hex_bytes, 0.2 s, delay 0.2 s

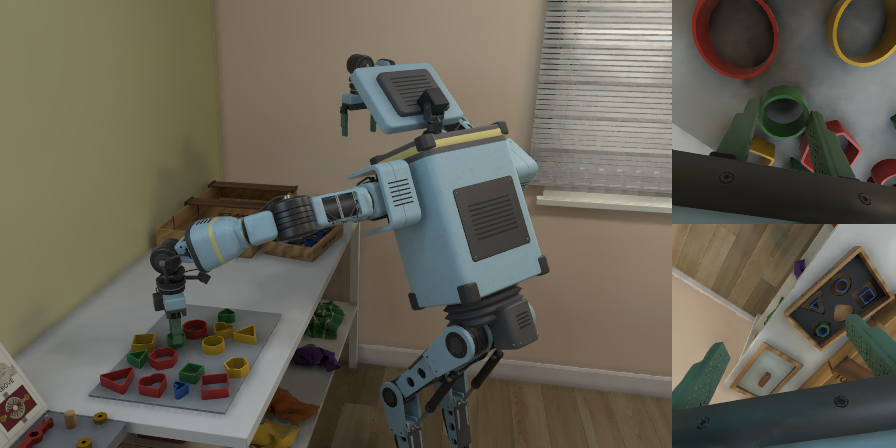R 79 430 2063, 0 100 0, -80 0 -60, 110. L -391 796 1370, 0 100 -1, 38 -1 -93, 44. Base. Camera 841, 0 35 94, 100 -1 0

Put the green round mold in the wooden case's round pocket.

80080080080080080000092C6E46FF8037F983BA68800800800
